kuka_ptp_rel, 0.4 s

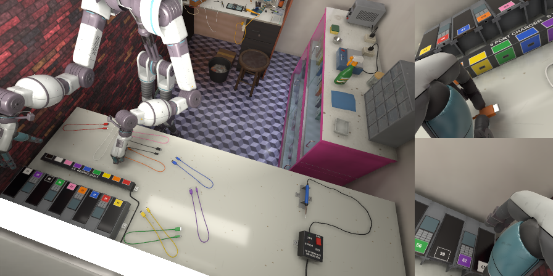R joints 56 -5 -17 77 -1 -90 17, 860 -9 245, 0 0 -100, 100 0 0, 119, tips 21 -14 152, 30 130 154, 6 130 155. L joints 16 23 -11 113 9 -81 36, 622 252 27, 2 -9 -100, -96 -27 0, 2, tips 24 -42 133, 27 -73 135, 9 -56 79. Torso joints 566. Base. Camera 853 858 1102, -46 -20 -86, -47 88 5

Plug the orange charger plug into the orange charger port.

R: PTP_REL {A1 0.03, A2 0.05, A3 0.06, A4 0.06, A5 0.06, A6 -0.02, A7 -0.05}
L: PTP_REL {A1 1.06, A2 -3.96, A3 0.58, A4 -1.29, A5 -11.33, A6 -5.14, A7 10.64}
L: GRIP(0.0)
